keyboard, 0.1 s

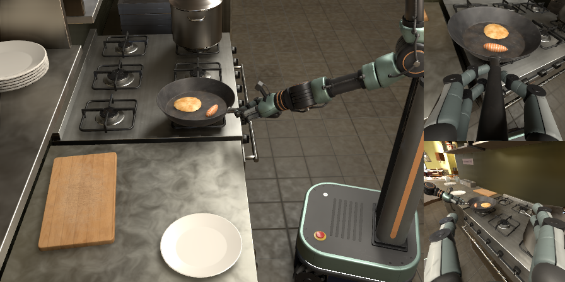R 200 685 1809, -68 13 -73, -74 -10 67, 126, tips 0 -75 146, 12 74 147, -12 74 147. L 84 896 1288, -73 53 43, 46 -8 88, 8, tips 0 17 145, 12 -16 146, -12 -1 144. Camera 974, -1 62 79, 100 1 0

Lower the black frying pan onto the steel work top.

L> r8 x8
